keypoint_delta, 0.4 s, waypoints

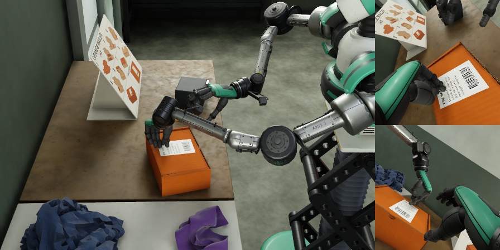R 50 859 1358, -68 68 -28, -62 -73 -28, 81, tips 15 -1 125, 21 95 126, 4 95 126, -13 94 122, -27 95 107. L -70 916 1257, 1 100 0, 27 0 -96, 0, tips 13 -53 117, 24 -43 123, 1 -51 126, -13 -51 122, -27 -53 109. Base. Camera 1011, 0 56 83, 100 -1 0

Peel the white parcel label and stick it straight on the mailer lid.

R464463564562526517524540478t501489498i500510499m500512499r500512499l499510495 L505496501501501496498501504t499512505i499493503m501498501l500499500 B500500500
